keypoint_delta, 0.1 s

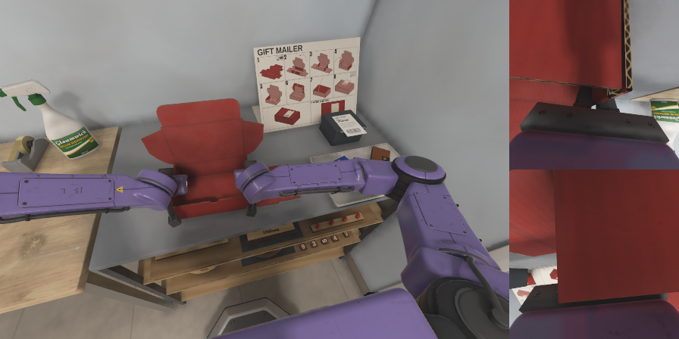R -18 520 406, -11 71 69, -99 0 -16, 6. L -239 512 363, -14 76 64, -99 -4 -16, 13. Base. Head -12 51. Camera 549, 0 78 63, 100 0 0

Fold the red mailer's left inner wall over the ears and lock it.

R501503500493499501505499503 L501514501509500500483500496 B500500500 E501500
